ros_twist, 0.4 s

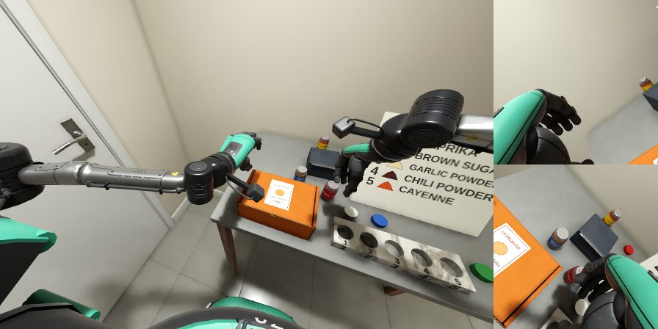R 417 -149 203, -23 0 -97, 97 10 -23, 37, tips 15 21 125, 21 73 126, 4 72 125, -13 73 121, -28 75 109. L 464 96 209, 60 -14 -79, -77 17 -62, 47, tips 15 -16 124, 21 -78 125, 4 -78 125, -12 -78 121, -27 -80 109. Base. Head 14 41. Camera 102 20 532, 70 18 -69, 24 -97 -1

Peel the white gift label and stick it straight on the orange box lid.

finished: true
